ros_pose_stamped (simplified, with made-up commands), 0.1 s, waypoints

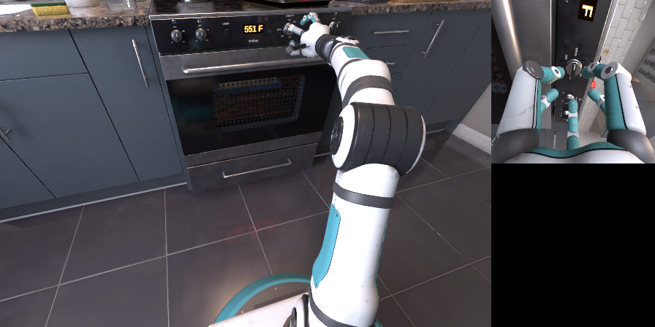R 827 -275 852, 100 1 0, 1 -71 70, 55, tips 0 -36 146, 34 -11 146, 21 29 147, -21 29 146, -34 -11 146. Base. Head -16 41. Camera 22 162 1018, 72 -21 -66, -28 -96 0
pose: {position: {x: 0.8268, y: -0.2749, z: 0.8515}, orientation: {x: 0.653, y: 0.272, z: 0.656, w: 0.262}}
gripper: {position: 0.0552}
thumb: {thumb_x: 0.0000, thumb_y: -0.0356, thumb_z: 0.1462}
index: {index_x: 0.0344, index_y: -0.0113, index_z: 0.1461}
middle: {middle_x: 0.0209, middle_y: 0.0288, middle_z: 0.1469}
ring: {ring_x: -0.0212, ring_y: 0.0287, ring_z: 0.1461}
little: {little_x: -0.0341, little_y: -0.0109, little_z: 0.1465}
base: {forward: 0.0000, left: 0.0000, turn_left: 0.000}
head: {pan: -0.279, tilt: 0.722}

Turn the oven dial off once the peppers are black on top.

pose: {position: {x: 0.8741, y: -0.2708, z: 0.8514}, orientation: {x: 0.653, y: 0.268, z: 0.656, w: 0.266}}
thumb: {thumb_x: 0.0000, thumb_y: -0.0351, thumb_z: 0.1462}
index: {index_x: 0.0347, index_y: -0.0118, index_z: 0.1456}
middle: {middle_x: 0.0209, middle_y: 0.0287, middle_z: 0.1469}
ring: {ring_x: -0.0208, ring_y: 0.0292, ring_z: 0.1456}
little: {little_x: -0.0343, little_y: -0.0108, little_z: 0.1464}
base: {forward: 0.0001, left: 0.0000, turn_left: 0.000}
head: {pan: -0.273, tilt: 0.722}
